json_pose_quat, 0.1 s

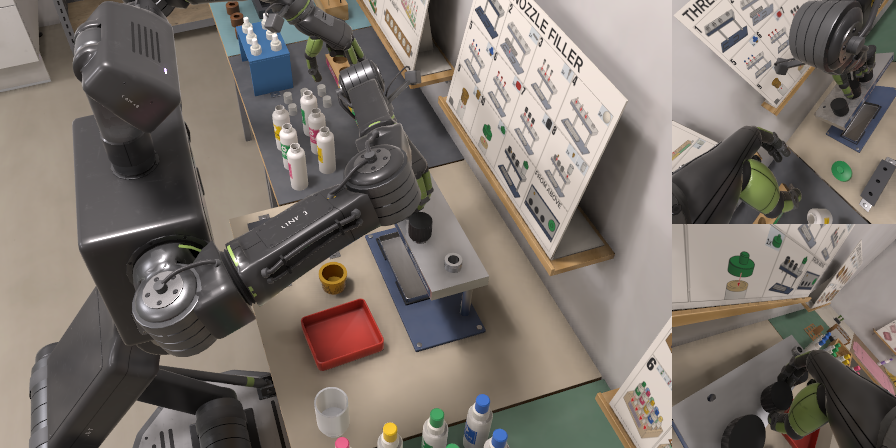R 452 47 217, -1 -1 -100, 38 -93 1, 41, tips 14 19 125, 24 75 125, 6 74 125, -10 40 65, -21 39 59. L 392 303 316, 0 0 -100, -94 35 0, 46, tips 16 -16 124, 24 -77 126, 6 -77 125, -10 -40 66, -21 -39 60. Base. Camera 126 -814 1151, 15 66 -74, 96 -27 -5
{"right": {"position": [0.452, 0.047, 0.217], "rotation": [0.004, 0.981, 0.191, -0.004], "gripper": 0.041, "thumb": [0.014, 0.019, 0.125], "index": [0.024, 0.075, 0.125], "middle": [0.006, 0.074, 0.125], "ring": [-0.010, 0.040, 0.065], "little": [-0.021, 0.039, 0.059]}, "left": {"position": [0.392, 0.303, 0.316], "rotation": [0.002, 0.571, -0.821, 0.000], "gripper": 0.046, "thumb": [0.016, -0.016, 0.124], "index": [0.024, -0.077, 0.126], "middle": [0.006, -0.077, 0.125], "ring": [-0.010, -0.040, 0.066], "little": [-0.021, -0.039, 0.060]}, "base": [0.000, 0.000, 0.000]}

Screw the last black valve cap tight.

{"right": {"position": [0.454, 0.046, 0.216], "rotation": [0.002, 0.935, 0.355, -0.003], "gripper": 0.035, "thumb": [0.015, 0.024, 0.125], "index": [0.024, 0.070, 0.125], "middle": [0.006, 0.075, 0.125], "ring": [-0.010, 0.040, 0.067], "little": [-0.021, 0.039, 0.060]}, "left": {"position": [0.393, 0.303, 0.315], "rotation": [0.002, 0.571, -0.821, -0.001], "little": [-0.022, -0.039, 0.060]}}
